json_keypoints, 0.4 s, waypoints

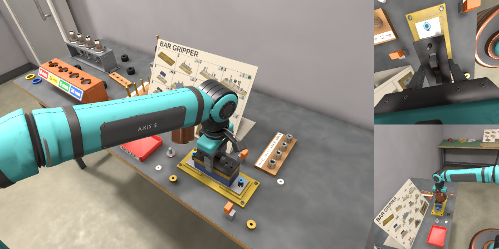R 535 -320 80, 0 0 -100, -95 30 0, 56. Camera 90 -457 666, 66 32 -68, 37 -93 -9
{"arm": {"points": [535.2, -319.9, 199.8, 571.4, -331.5, 79.8, 499.0, -308.6, 79.8]}}

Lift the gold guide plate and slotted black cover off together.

{"arm": {"points": [534.5, -320.2, 245.5, 565.9, -330.2, 125.5, 503.0, -310.4, 125.5]}}
